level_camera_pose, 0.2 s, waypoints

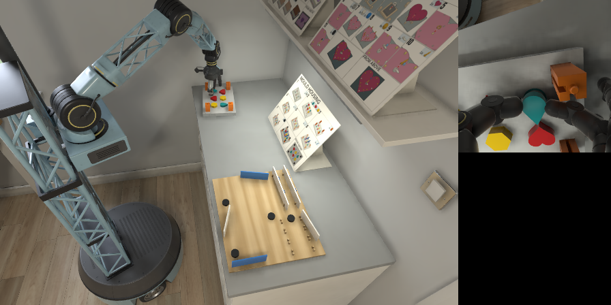R -92 931 1445, 1 100 -1, 14 1 99, 27, tips 0 -27 158, 30 95 176, 0 23 160, -30 96 176. Camera 966, 1 71 70, 100 -1 0
R477733611501600499514501599027t500500500i500500500m500500500r500500500

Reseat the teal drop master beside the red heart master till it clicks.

R477733612501600496515504599011t500504498i500502499m500495498r500502499
